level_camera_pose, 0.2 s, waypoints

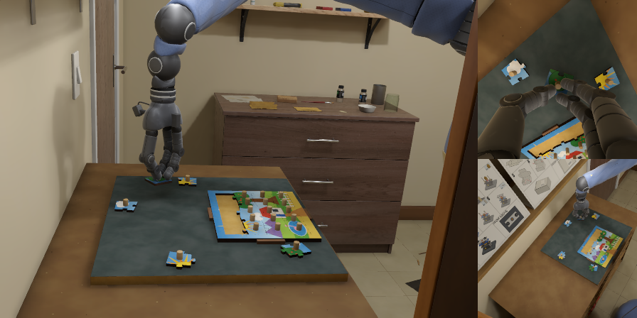R -164 423 1196, -1 100 0, 53 0 85, 3, tips 0 -14 176, 15 15 178, -15 8 178. Base. Camera 510, 2 30 95, 100 -7 0
R459606549499600500553500585003t500500500i500500500m500500500 B500500500

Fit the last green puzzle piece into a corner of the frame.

R466606548500600500581500558002t500501500i500499499
